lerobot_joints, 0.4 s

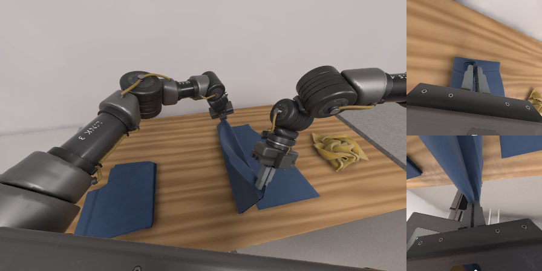R joints 109 34 -104 130 -58 42 0, 302 -149 347, -55 21 -81, 13 -93 -33, 4. L joints 92 -4 -104 57 -52 -9 -15, 712 -57 249, 47 -24 -85, 14 -93 34, 7. Torso joints 716. Base. Head 5 48. Camera 129 7 738, 67 6 -74, 9 -100 0
{"right_j1.pos": 109.0, "right_j2.pos": 34.3, "right_j3.pos": -103.6, "right_j4.pos": 129.5, "right_j5.pos": -58.3, "right_j6.pos": 42.0, "right_j7.pos": 0.2, "right_grip.pos": 3, "left_j1.pos": 91.9, "left_j2.pos": -4.4, "left_j3.pos": -104.5, "left_j4.pos": 56.8, "left_j5.pos": -52.4, "left_j6.pos": -9.3, "left_j7.pos": -14.9, "left_grip.pos": 7, "t1.pos": 716.2, "forward.pos": 0.0, "left.pos": 0.0, "turn_left.pos": 0.0, "pan.pos": 5.1, "tilt.pos": 48.0}

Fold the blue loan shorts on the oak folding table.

{"right_j1.pos": 109.6, "right_j2.pos": 29.7, "right_j3.pos": -104.3, "right_j4.pos": 126.4, "right_j5.pos": -57.5, "right_j6.pos": 43.6, "right_j7.pos": -2.0, "right_grip.pos": 2, "left_j1.pos": 93.0, "left_j2.pos": 1.8, "left_j3.pos": -104.9, "left_j4.pos": 65.0, "left_j5.pos": -53.3, "left_j6.pos": -12.2, "left_j7.pos": -9.8, "left_grip.pos": 7, "t1.pos": 713.5, "forward.pos": 2.5, "left.pos": -0.1, "turn_left.pos": -3.5, "pan.pos": 5.2, "tilt.pos": 48.0}
